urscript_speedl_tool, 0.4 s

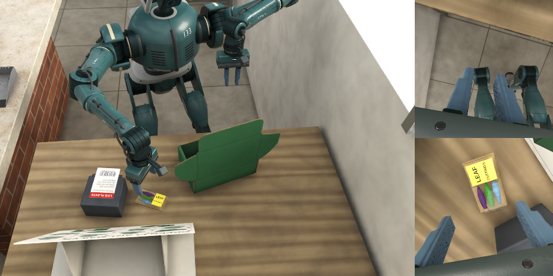R -175 957 607, 1 100 1, -40 1 -92, 78. L 108 875 989, 2 99 -16, -99 0 -13, 26. Base. Camera 1061, 2 77 63, 100 -2 0

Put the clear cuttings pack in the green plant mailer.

speedl(in_tool([-0.002, 0.012, 0.026, 0.00, 0.00, -0.12]), a=5) # right
rq_move(74) # right
speedl(in_tool([0.000, 0.000, 0.000, 0.00, 0.00, 0.00]), a=5) # left
rq_move(194) # left
set_base([0.000, 0.000, 0.000])
